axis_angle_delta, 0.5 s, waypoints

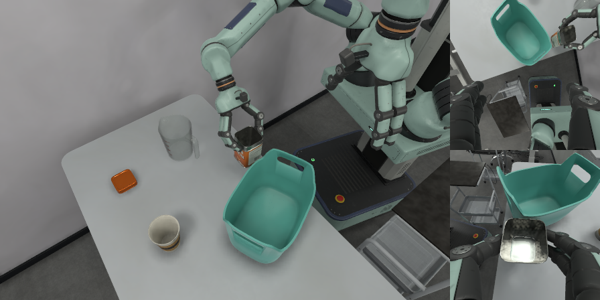R 693 64 180, -14 63 -77, 97 23 0, 67, tips 0 -47 176, 15 43 178, -15 43 178. L 540 277 456, 0 0 -100, 0 -100 0, 152, tips 0 92 177, 15 -91 178, -15 -91 178. Camera 947 597 884, -19 -58 -79, -94 34 -2

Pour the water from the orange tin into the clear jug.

right position: 2.8 -3.5 9.7; rotation: 0.13 0.94 0.31 0.1; gripper: 5.3; thumb: 0.0 2.4 -0.5; index: 0.0 -1.9 -0.4; middle: 0.0 -2.0 -0.4
left position: 0.0 0.0 0.0; rotation: 0.44 -0.87 -0.21 0.1
